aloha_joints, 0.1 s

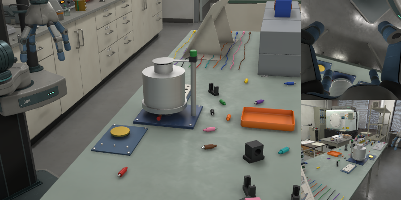R joints 46 -61 -18 108 -27 90 -48, 388 -26 225, 0 0 -100, 0 100 0, 148, tips 0 -83 158, 84 0 158, 0 84 158, -84 0 158. Torso joints 527. Base. Camera 1523 -705 567, -64 66 -39, 73 68 -4
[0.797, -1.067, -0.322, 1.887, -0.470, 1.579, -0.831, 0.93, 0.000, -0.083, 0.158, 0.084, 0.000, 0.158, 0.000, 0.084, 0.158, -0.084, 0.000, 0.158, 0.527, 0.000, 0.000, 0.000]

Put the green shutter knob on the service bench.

[1.037, -1.447, -0.191, 1.742, -0.153, 1.590, -1.008, 0.82, 0.000, -0.072, 0.157, 0.074, 0.000, 0.157, 0.000, 0.074, 0.157, -0.074, 0.000, 0.157, 0.527, 0.000, 0.000, 0.000]
